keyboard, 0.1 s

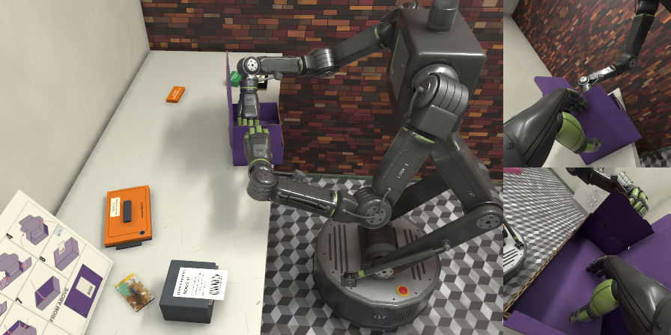R -16 895 1157, -4 100 -1, 3 -1 -100, 90, tips 16 -5 125, 21 96 126, 4 103 125, -13 99 121, -27 98 106. L 15 804 959, -2 67 74, 3 74 -67, 64, tips 15 -7 124, 20 -87 125, 4 -86 125, -13 -87 122, -27 -89 109. Base. Camera 1711, -2 68 73, 100 2 0

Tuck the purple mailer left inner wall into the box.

R> x17 L> a4 r2 w9 j2
